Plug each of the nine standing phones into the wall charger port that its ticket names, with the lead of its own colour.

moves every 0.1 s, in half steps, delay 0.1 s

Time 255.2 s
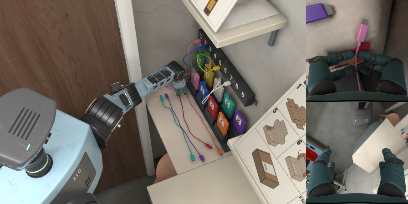C554 R468671278500600500549501587112t519434631i519566631m481566631r481434631e408639237 L517812503515593532488469594007t519511609i519488609m481488609r481512609e459737431

Lt500495500i500505500m500505500r500495500
Lt500495500i500505500m500505500r500495500
Lt500495500i500505500m500505500r500495500
Lt500499500i500501500m500505500r500495500
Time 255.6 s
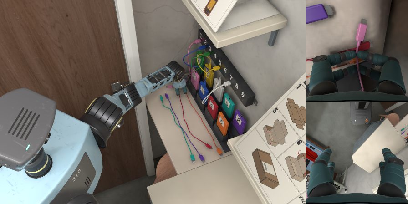C554 R468671278500600500549500587112t519434631i519566631m481566631r481434631e408639237 L517811503515593532488469594000t519507610i519491610m481493609r481507610e459737431

Lt500500499i500501499m500506500r500494499
Lm500506499
L498502499t500496497i500505496m500504495r500495495
Lt500494496i500508494m500508492r500492492
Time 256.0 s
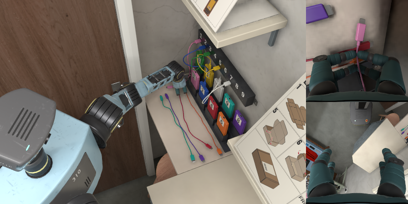C554 R468671278500600500549500587112t519434631i519566631m481566631r481434631e408639237 L517811503515593532488469594000t519507609i519492610m481494612r481506612e459737431

Lt500492495i500511492m500511489r500489489
Lm500510491
Lr500490491
hold
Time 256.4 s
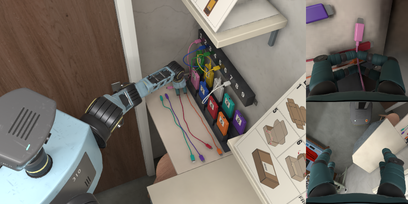C554 R468671278500600500549501587112t519434631i519566631m481566631r481434631e408639237 L517812503515593532488469594000t519505608i519493609m481495610r481505610e459737431

L494494498
L491490496
L483484493t500495496i500508494m500509493r500491493
L474478491t500497498i500506496m500506495r500494495
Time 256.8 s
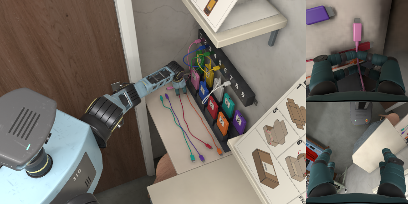C554 R468671278500600500549501587112t519434631i519566631m481566631r481434631e408639237 L516811503515593532488469594000t519505608i519493609m481495610r481505610e458737431

L462470485i500505497m500505496r500495496
L451462482
L445462480
L450468481t500496497i500506496m500507495r500493495e442510485
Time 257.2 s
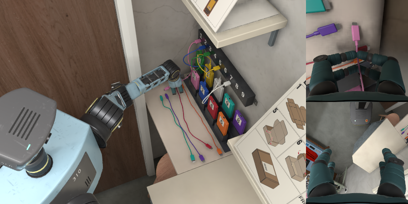C554 R468671278500600500549501587112t519434631i519566631m481566631r481434631e408639237 L510806501515593533488469594000t519506609i519493609m481494610r481505610e450739430

L463478486t500495497i500507495m500508494r500492494
Li500508494r500491493
Li500507495r500492494
Lt500497498i500505497m500505496r500495496
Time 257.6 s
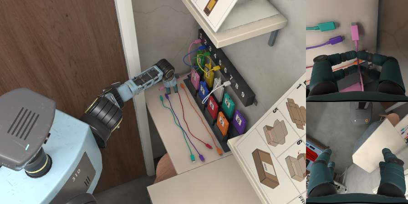C554 R468671278500600500549500587112t519434631i519566631m481566631r481434631e408639237 L505803499515593532488469594000t519505609i519493609m481494610r481505610e442740429

hold
hold
hold
hold
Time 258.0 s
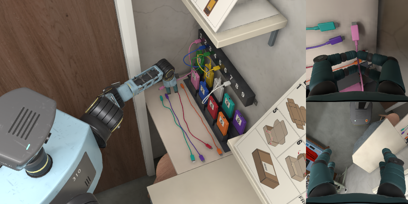C554 R468671278500600499549501587112t519434631i519566631m481566631r481434631e408639237 L505803499515593532488469594000t519506609i519493609m481494610r481505610e442740428

hold
hold
L499500484491490496500
L498500472483482493500t500495497i500508495m500508494r500492494
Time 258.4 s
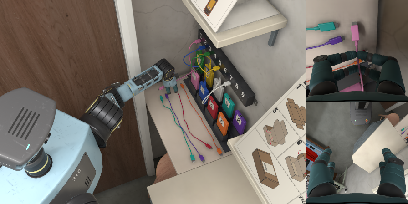C554 R468671278500600500549500587112t519434631i519566631m481566631r481434631e408639237 L505803498515594532487470595000t519506609i519493609m481494610r481505610e442740428

L499500460474474491500t500494495i500510492m500510492r500490491
L500500456473472490500
L499500453473470490500r500490492
L499500453473472490500
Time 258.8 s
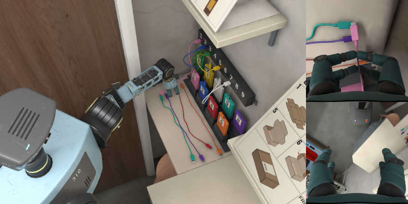C554 R468671278500600499549501587112t519434631i519566631m481566631r481434631e408639237 L505803492516596522474483595000t519505609i519493609m481495609r481505609e442742427

L498506454474476491500
L494512457480480493500
L495516462
L493518468494494498500
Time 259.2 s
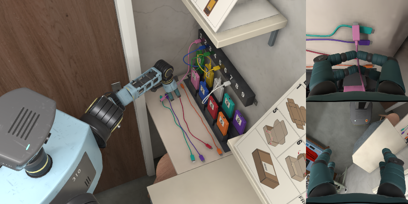C554 R468671278500600499549501587112t519434631i519566631m481566631r481434631e408639237 L505805485518598512460496592000t519505609i519493609m481495609r481505609e442744425

L495514479t500499497i500504495m500504495r500496495
Lt500509500i500493499m500492499r500508499
Lt500515501i500486500m500485500r500516500
Lt500515502i500485501m500485501r500515501
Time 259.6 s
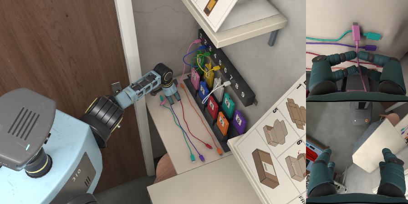C554 R468671278500600500549500587112t519434631i519566631m481566631r481434631e408639237 L504807482518598510459498591004t519510608i519490608m481491608r481509608e440746422

Li500490501
Lr500505500
Li500499500
hold
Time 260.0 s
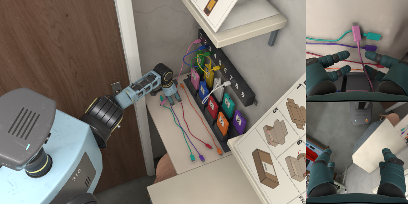C554 R468671278500600499549501587112t519434631i519566631m481566631r481434631e408639237 L504807482518598510459498591028t519522610i519478609m481479609r481521609e440746422

hold
L497498498
L486492495500498500500
L475486490502494501500
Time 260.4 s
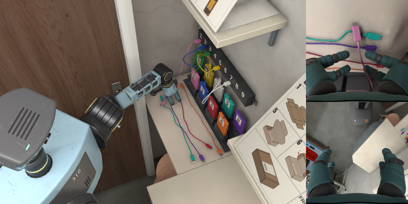C554 R468671278500600500549500587112t519434631i519566631m481566631r481434631e408639237 L504807482518598510459498591028t519523610i519478609m481478609r481522609e440746422

L467486484504484501500
L462488480508474503500
L464492479507468505500
L468494482507470505500
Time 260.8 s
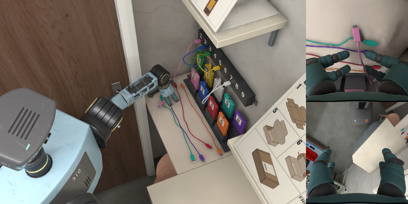C554 R468671278500600499549501587112t519434631i519566631m481566631r481434631e408639237 L499805479516598514451495587028t519523610i519478609m481478609r481522609e436747420

L479496488505480503500
hold
hold
L497498498500498500500
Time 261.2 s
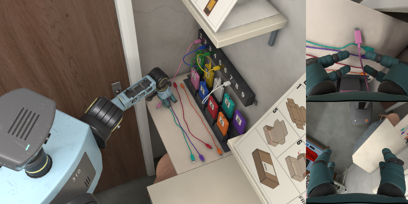C554 R468671278500600499549501587112t519434631i519566631m481566631r481434631e408639237 L496804478512597519442492581028t519523610i519478609m481478609r481522609e433748416

hold
hold
hold
hold
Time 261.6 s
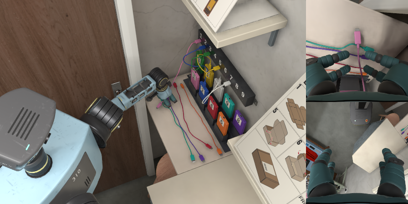C554 R468671278500600499549501587112t519434631i519566631m481566631r481434631e408639237 L496804478512598519441492580028t519523610i519478609m481478609r481522609e433748416

hold
hold
hold
L492500497497492500500t500498500i500501500m500501500r500499500
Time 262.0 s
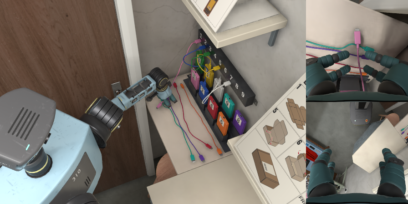C554 R468671278500600500549501587112t519434631i519566631m481566631r481434631e408639237 L496804478512598519441492580028t519523610i519478609m481478609r481522609e433748416

L485502494497484500500
L479504492494476501500
L477504491494474501500
L477502491492474501500e505510486
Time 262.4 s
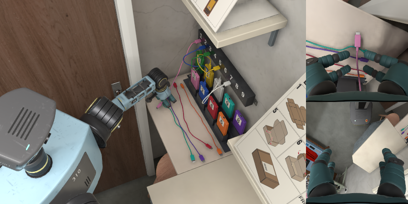C554 R468671278500600499549501587112t519434631i519566631m481566631r481434631e408639237 L494805477510598518434493575026t519521610i519479609m481479609r481521609e433749415

L479502492494476501500
L486508495494482501500
L491516499
L496526502
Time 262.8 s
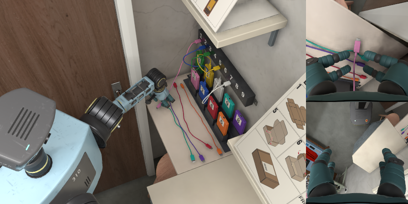C554 R468671278500600500549500587112t519434631i519566631m481566631r481434631e408639237 L491806476507599515426495567026t519521610i519479609m481479609r481521609e433750413

L499532504
L500530503t500497498i500504498m500504498r500496498
L500524503t500498500i500503500m500502500r500497500
L499514502t500497498i500505498m500505498r500495498
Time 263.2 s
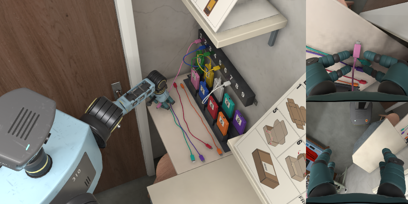C554 R468671278500600500549500587112t519434631i519566631m481566631r481434631e408639237 L491812477507599514425496566022t519519609i519481608m481481608r481519608e435751413

Lt500500501i500500501m500500501r500500501
hold
Lt500496501i500504501m500504501r500496501
Lt500495500
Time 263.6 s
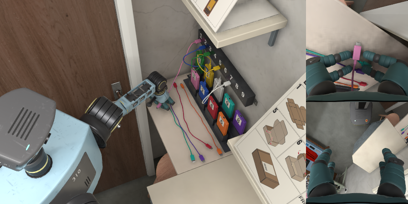C554 R468671278500600500549500587112t519434631i519566631m481566631r481434631e408639237 L491812477507599515425495566020t519519609i519482609m481482609r481518609e435751413

Lt500495500i500505500m500505500r500495500
Lt500495500i500505500m500505500r500495500
Lt500499500i500503500m500505500r500495500
Li500499500m500505500r500495500
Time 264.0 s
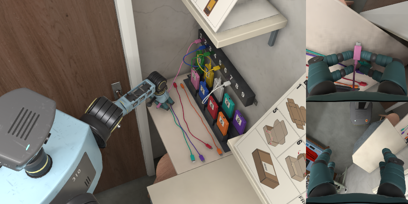C554 R468671278500600500549501587112t519434631i519566631m481566631r481434631e408639237 L491812477507599515425495566010t519513610i519487610m481488609r481512609e435751413

Lt500501499i500499499m500505500r500495500
Lm500505500r500495500
Lt500497498i500505497m500503498r500497498
Lt500491495i500513492m500509492r500491492
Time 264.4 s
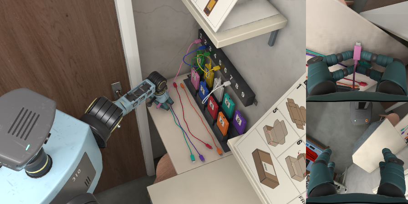C554 R468671278500600500549501587112t519434631i519566631m481566631r481434631e408639237 L491812477507599515425495566012t519514609i519486609m481493609r481507609e435751413

Lt500488491i500518486m500515485r500485485
Lt500488490i500519484m500516484r500484484
Lt500487490i500519484
L498496499t500488491m500515486r500485486
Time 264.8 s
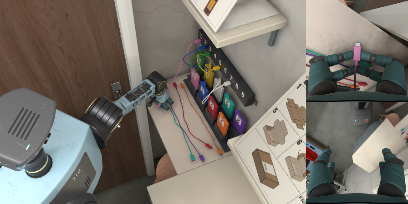C554 R468671278500600500549501587112t519434631i519566631m481566631r481434631e408639237 L491812477507599515425495566006t519511607i519489608m481495607r481505607e435751413

L498492499
L498482499
L498472499
L498460499
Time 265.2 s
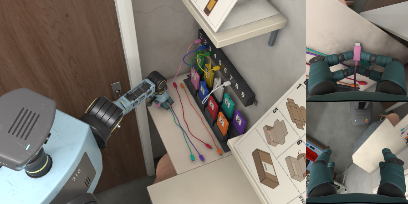C554 R468671278500600499549501587112t519434631i519566631m481566631r481434631e408639237 L491811477507599515425495566006t519511607i519489608m481495607r481505607e435751414

L498452499
L498460499
hold
hold
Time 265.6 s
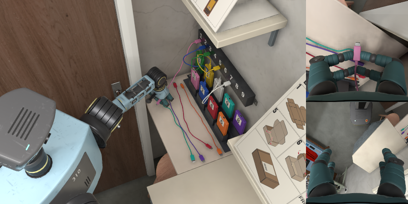C554 R468671278500600499549501587112t519434631i519566631m481566631r481434631e408639237 L491805477507599515425495566006t519511607i519489608m481495607r481505607e434750414

hold
hold
L503486482
L511472464
L525446441497504498500
